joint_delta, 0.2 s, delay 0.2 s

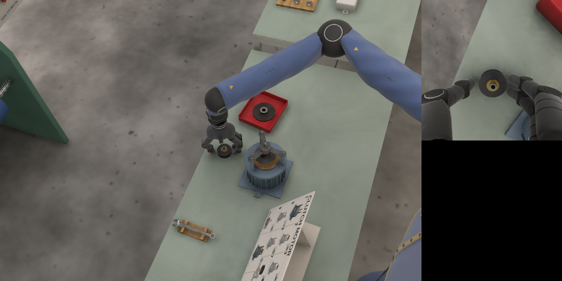R joints 101 18 -119 76 -67 16 -66, 906 -95 25, -1 0 -100, -82 -58 0, 66, tips 0 -45 177, 15 43 178, -15 44 178. Torso joints 626. Base. Camera 239 701 1700, 37 -40 -84, -83 -54 -11

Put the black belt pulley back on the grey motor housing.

R500500500500500500500490t500505500i500495500m500495500 B500500500
